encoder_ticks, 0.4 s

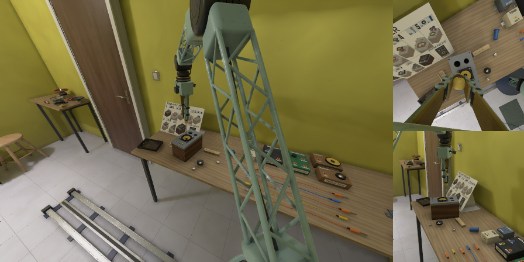R joints 6 35 80 0 65 80, 880 -96 309, 0 -1 -100, -100 -6 0, 30. Torso joints 31. Base. Head -24 32. Camera 62 174 722, 77 -34 -54, -40 -92 0
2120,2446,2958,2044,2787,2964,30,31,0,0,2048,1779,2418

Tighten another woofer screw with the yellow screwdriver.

2120,2440,2946,2044,2805,2929,22,31,0,0,2048,1780,2418
